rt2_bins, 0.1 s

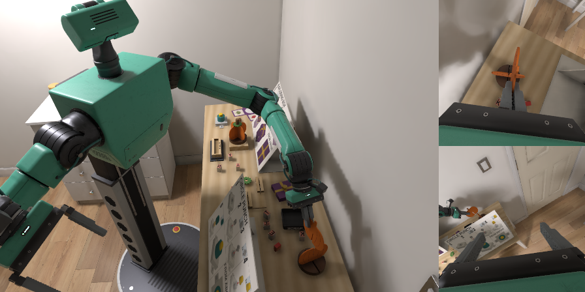R 424 -476 549, 71 24 -67, 18 -97 -15, 110. L 719 61 186, 36 -34 -87, -67 -74 1, 2. Base. Camera 817 -586 1034, -42 65 -63, 87 49 -8

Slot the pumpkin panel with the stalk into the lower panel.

0 128 128 128 128 128 128 0 131 127 124 128 128 129 254 128 128 128
